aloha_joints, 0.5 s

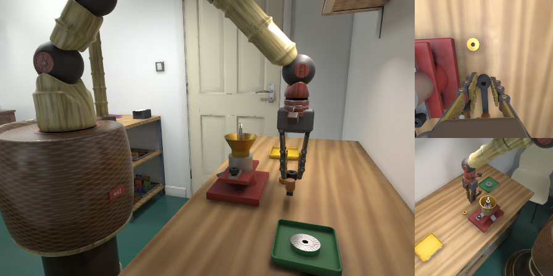R joints -18 36 30 70 0 44 -77, 675 207 77, -1 0 -100, 100 7 -1, 28. Torso joints 263. Base. Camera 755 -520 346, -42 88 -23, 91 42 -3
[-0.308, 0.635, 0.516, 1.219, 0.004, 0.772, -1.340, 0.21, 0.263, 0.000, 0.000, 0.000]

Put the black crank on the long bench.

[-0.308, 0.672, 0.532, 1.204, 0.002, 0.726, -1.339, 0.15, 0.263, 0.000, 0.000, 0.000]
